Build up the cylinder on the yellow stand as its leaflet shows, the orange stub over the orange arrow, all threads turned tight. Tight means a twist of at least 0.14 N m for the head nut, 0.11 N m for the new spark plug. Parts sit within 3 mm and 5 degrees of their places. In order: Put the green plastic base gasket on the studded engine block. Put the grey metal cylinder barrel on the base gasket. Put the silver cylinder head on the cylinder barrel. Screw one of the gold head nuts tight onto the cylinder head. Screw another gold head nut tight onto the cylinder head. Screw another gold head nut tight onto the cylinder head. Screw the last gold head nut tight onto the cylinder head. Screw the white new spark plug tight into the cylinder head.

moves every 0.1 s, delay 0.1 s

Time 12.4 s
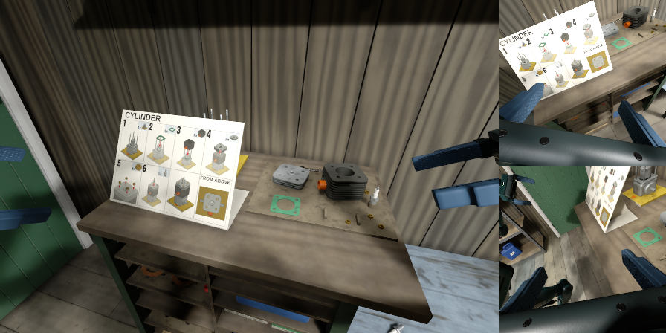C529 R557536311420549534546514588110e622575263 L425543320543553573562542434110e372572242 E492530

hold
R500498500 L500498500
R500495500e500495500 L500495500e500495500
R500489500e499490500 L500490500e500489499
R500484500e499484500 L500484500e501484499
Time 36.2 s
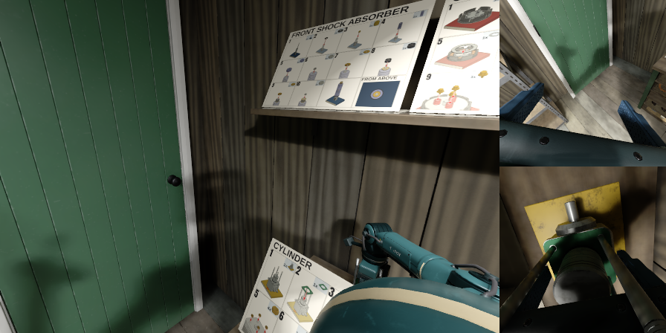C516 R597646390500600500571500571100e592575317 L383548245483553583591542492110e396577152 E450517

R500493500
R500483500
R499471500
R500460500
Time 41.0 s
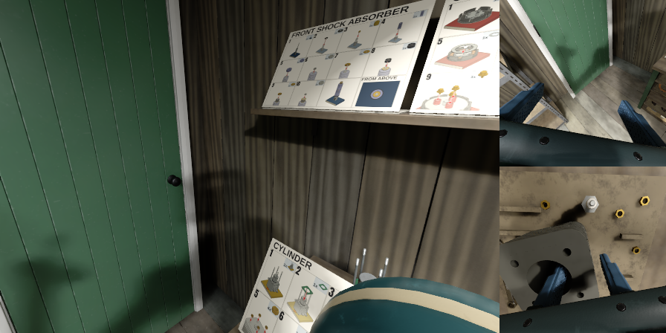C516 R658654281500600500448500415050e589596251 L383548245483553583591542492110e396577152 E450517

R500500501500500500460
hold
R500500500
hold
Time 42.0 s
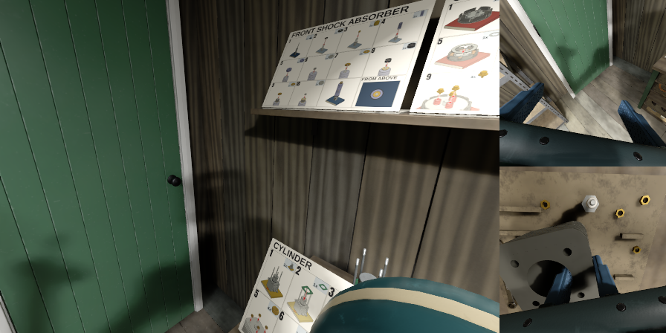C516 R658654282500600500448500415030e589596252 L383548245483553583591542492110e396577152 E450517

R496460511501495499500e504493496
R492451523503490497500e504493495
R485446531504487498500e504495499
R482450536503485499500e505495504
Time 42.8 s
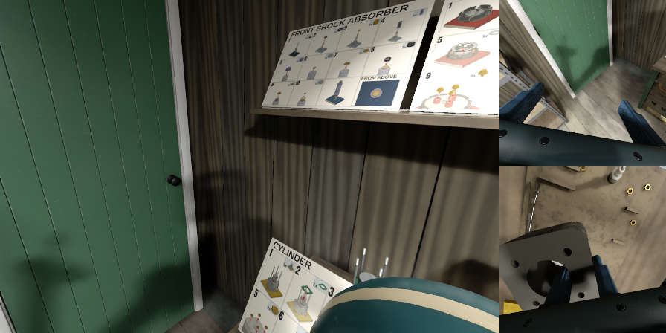C516 R647626301499600497476497403030e594591254 L383547245483553583591542492110e395576151 E450517

R476464542503482499500e512485513
R476466541503482500500e511487519
R476466543503482500500e512485523
R476468543503482500500e512482523
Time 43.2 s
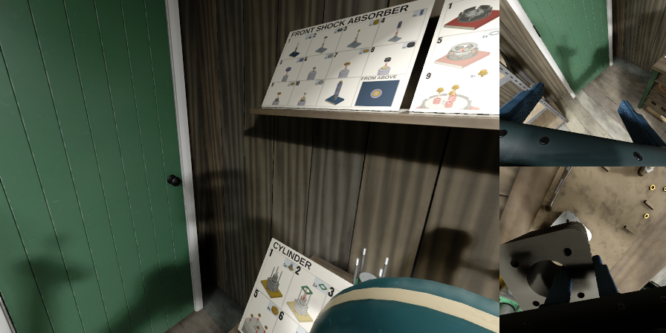C516 R637613319499600497504497400030e599585262 L383548245483553583591542492110e396577151 E450517

R475470544503482500500e511480524
R474471543503482500500e509481527
R474473543503483500500e506483531
R474474545503483501500e503483534
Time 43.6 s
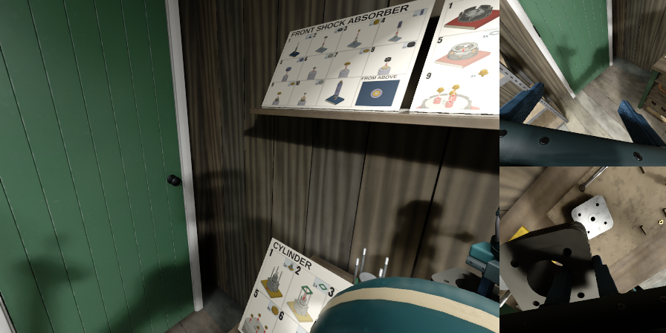C516 R629604336500600497528497404030e605576274 L383548245483553583591542492110e396577151 E450517

R474477545503483501500
R474479545503484501500
R473481546503485501500
R473484545503486502500
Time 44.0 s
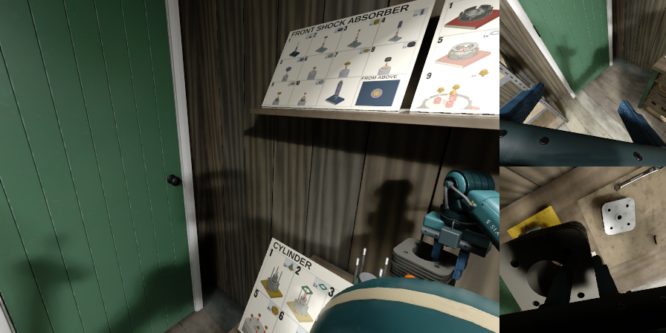C516 R618596356501600497552497415030e606568291 L383548245483553583591542492110e396577151 E450517

R475490541503487502500e487493536
R478494536503490501500e486497530
R483496526503495501500
R488496517502498502500
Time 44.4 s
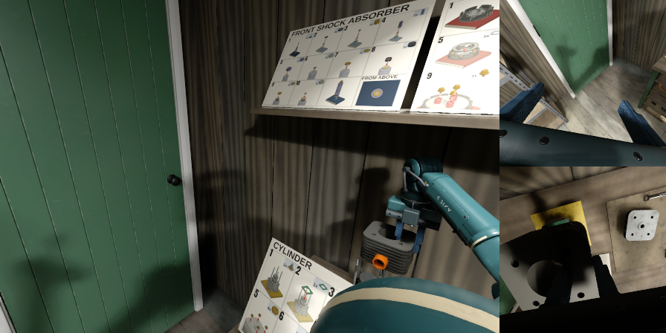C516 R607594377502600498570497428030e601564307 L383548245483553583591542492110e396577151 E450517

R494496508
R497497502
hold
R499495499
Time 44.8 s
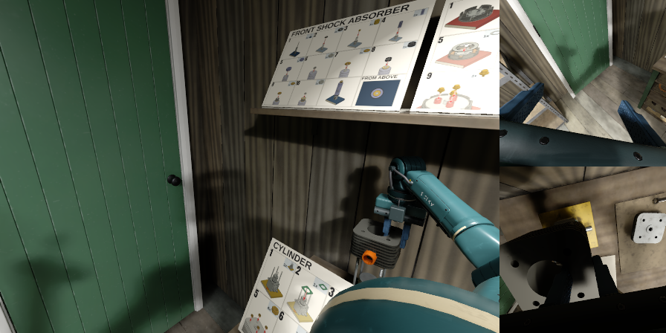C516 R604595382502600498571497430030e599562311 L383548245483553583591542492110e396577151 E450517

R498494499503500502500
R498494499503500503500
R499493499503500503500
hold
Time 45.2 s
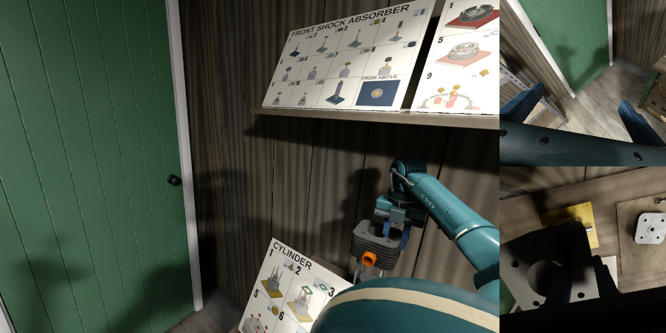C516 R604596382501600499571498429030e599563311 L383548245483553583591542492110e396577151 E450517

hold
R498493500503501503500
R497495500504501503500
R498496499503501503500
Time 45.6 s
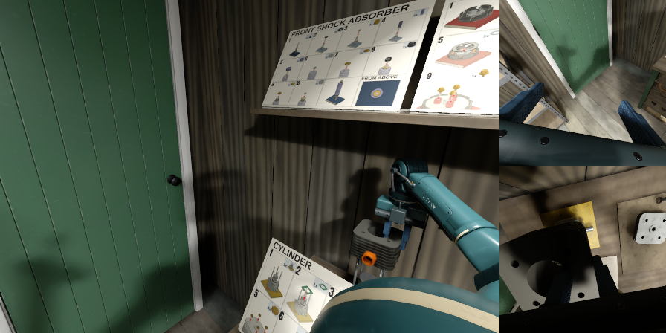C516 R604596382500600500570500429030e599563310 L383548245483553583591542492110e396577151 E450517

R499496499
R499495499
R498495499
R498496499
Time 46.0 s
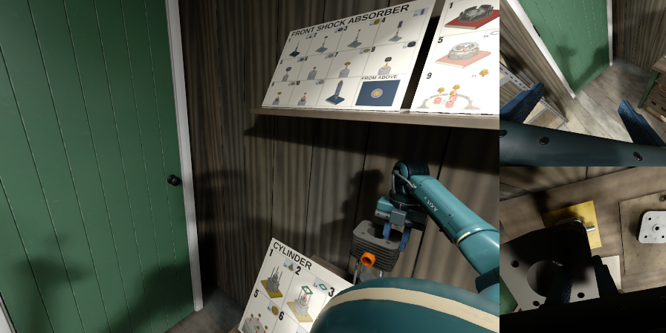C516 R604597382499600500570501428030e599564310 L383548245483553583591542492110e396577151 E450517

R498496499
R499496499
R499497499
hold
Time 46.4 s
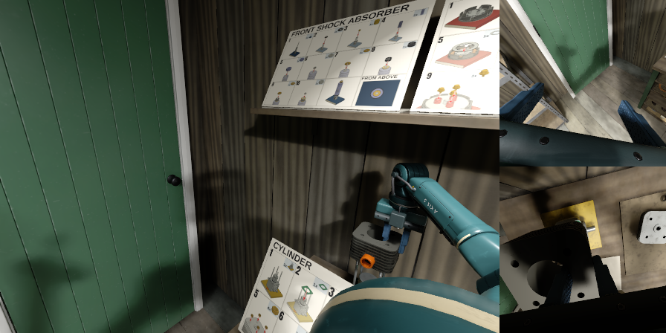C516 R604599382499600501570501428030e600565309 L383548245483553583591542492110e396577151 E450517

hold
R498492500503500502500
hold
R499494499
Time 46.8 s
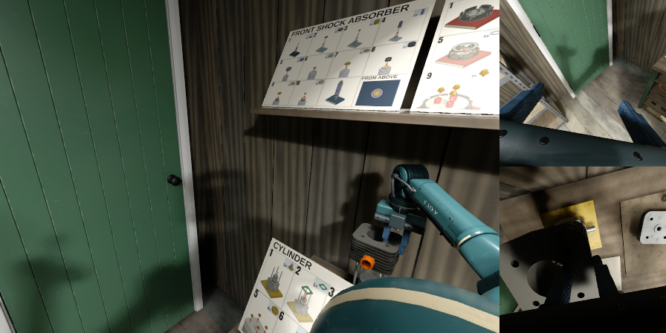C516 R604600382499600501570501428030e600565309 L383548245483553583591542492110e396577151 E450517

R499500499
R499508499
R498514499
R499517499
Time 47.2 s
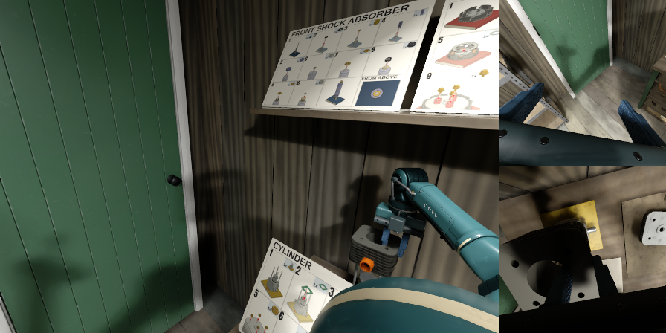C516 R604603382499600501570502428030e600566308 L383548245483553583591542492110e396577151 E450517

R499517499
R499516499
R499512499
R499508500
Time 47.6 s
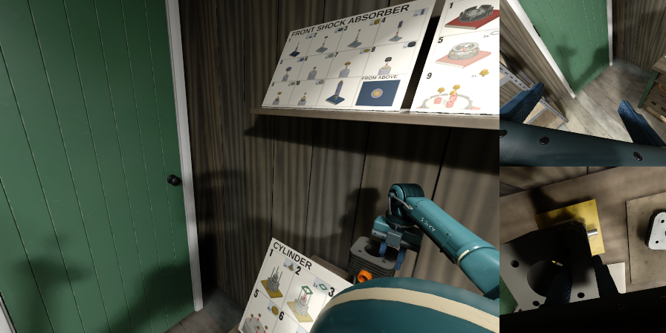C516 R604614382499600501570502429030e600569307 L383548245483553583591542492110e396577151 E450517

R499509500
R499512499
R499513499
R499512499
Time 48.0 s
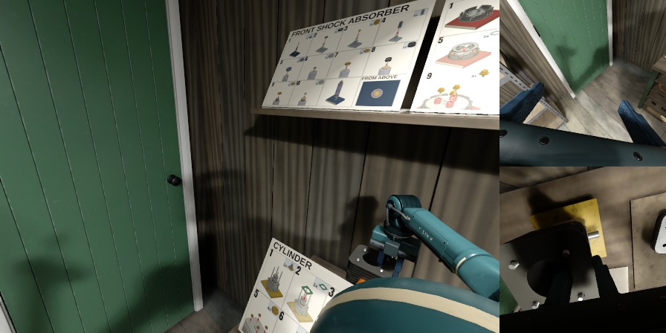C516 R604621382499600501570502429030e599571306 L383548245483553583591542492110e396577151 E450517

R499509499
R499506500
R499502500
R499500500
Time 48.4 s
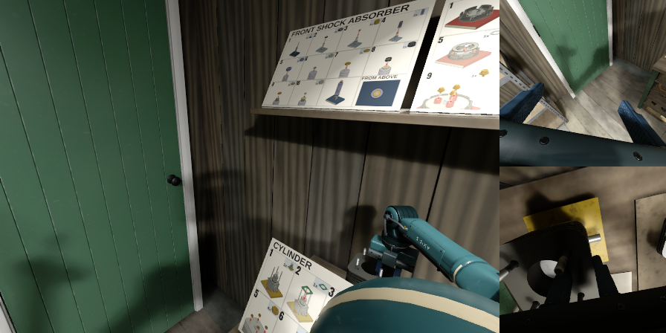C516 R604629382499600501570502429030e598573306 L383548245483553583591542492110e396577151 E450517

hold
hold
hold
R499501499500500500511
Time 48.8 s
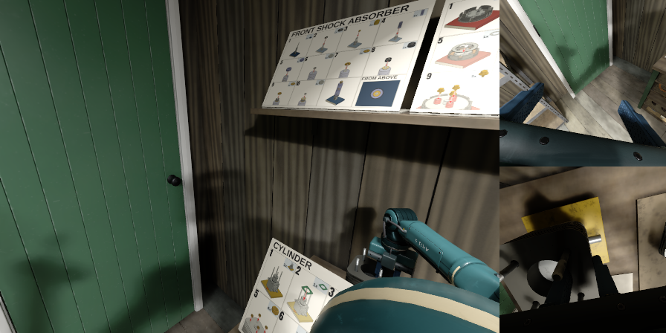C516 R604631383499600501570502429030e598573307 L383548245483553583591542492110e396577151 E450517

hold
hold
hold
R501495499
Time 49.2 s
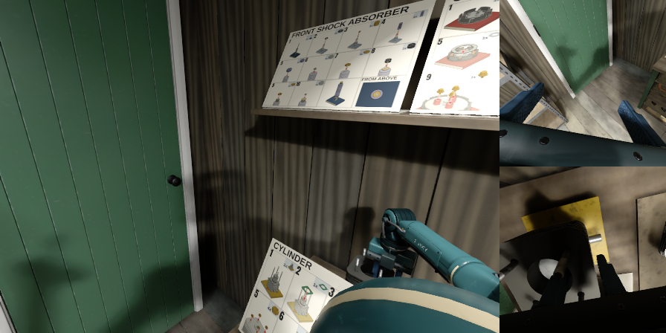C516 R604631383500600501570501429041e598573307 L383548245483553583591542492110e396577152 E450517

R500484499
R500473499
R501462500500501500500e500497502
R507468491500504500500e501504496
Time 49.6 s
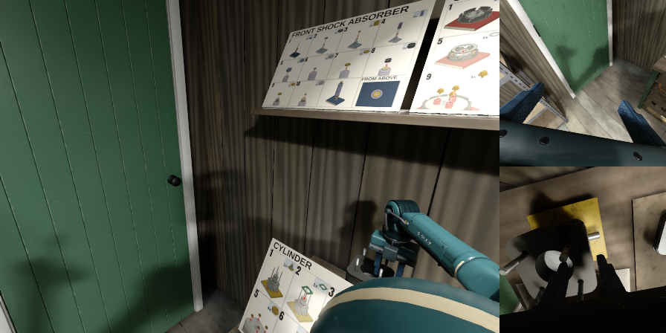C516 R604624383499600502570502429041e599572307 L383548245483553583591542492110e396577152 E450517

R516487475499508500500e507508480
R524506464499512499503e509513469
R526518462499514500500e507515465
R525525464500514500500
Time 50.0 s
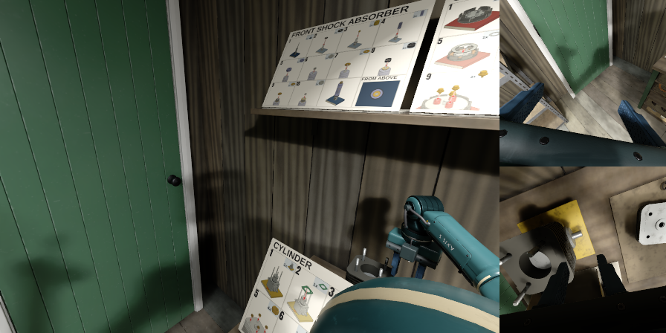C516 R611618371500600501559501419044e601575299 L383548245483553583591542492110e396577152 E450517

R524528466500515500500
R524529466499516500500
R523529466499515500500
R523529466499515499500
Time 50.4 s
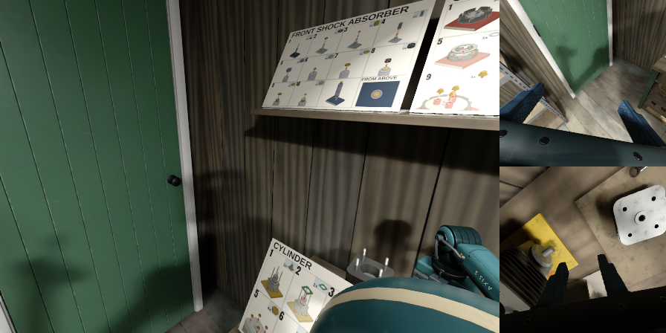C516 R622631356499600501539501408044e602581285 L383548245483553583591542492110e396577152 E450517

R523529466500515499500
R523529466500515500500
R523529466500514500500e493513480
R521527469500512500500
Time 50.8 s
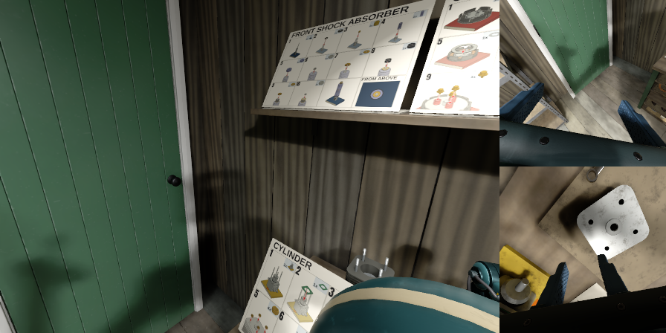C516 R632644340500600501517501401044e600586273 L383548245483553583591542492110e396577152 E450517

R519525472499510500500
R516519477499508500500
R512514483
R507508490
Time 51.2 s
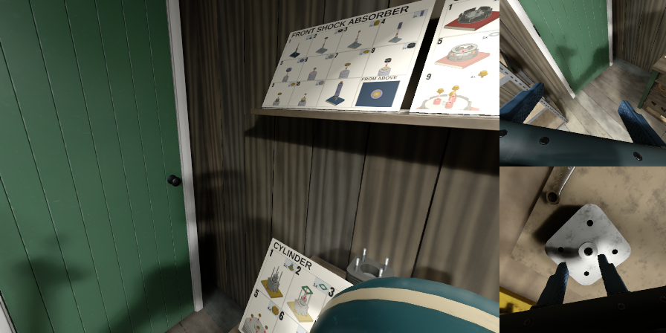C516 R639654329500600500503500400044e598590267 L383548245483553583591542492110e396577152 E450517

R502503496500501499500
hold
R500499500500500500500
hold
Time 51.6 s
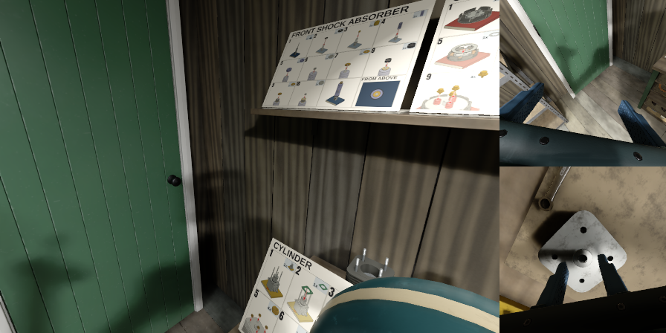C516 R640655327500600500502500400044e597590266 L383548245483553583591542492110e396577152 E450517

hold
hold
R500505501
R500510501
R499512501
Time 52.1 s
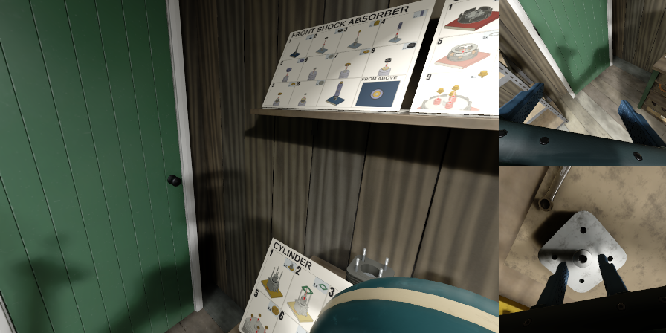C516 R640655327500600500502500400044e597590266 L383548245483553583591542492110e396577152 E450517

R500511500
R500507500
R500503500
R500501500
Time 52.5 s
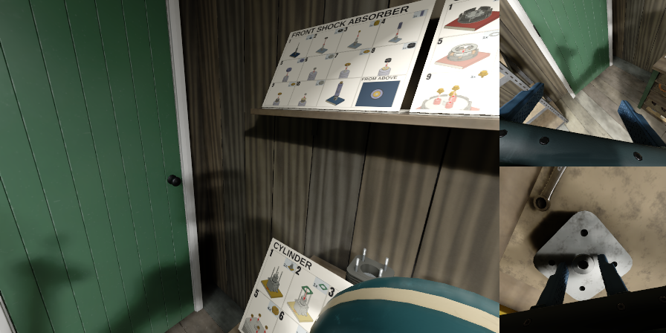C516 R640660327500600500502500400044e597591267 L383548245483553583591542492110e396577152 E450517

R500501500
R500501500500501500467
R500500500
R500500500500500500500
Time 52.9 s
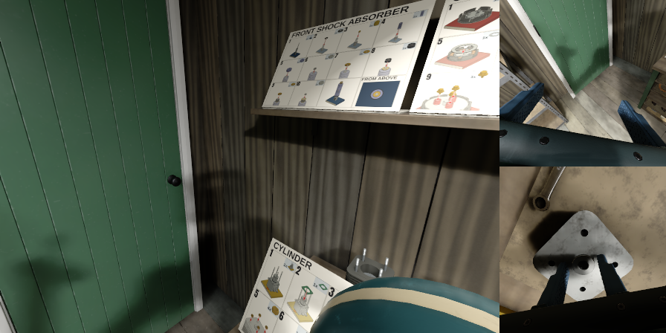C516 R640660327500600500501500400038e597592268 L383548245483553583591542492110e396577152 E450517

hold
hold
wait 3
R500489500
R499477502
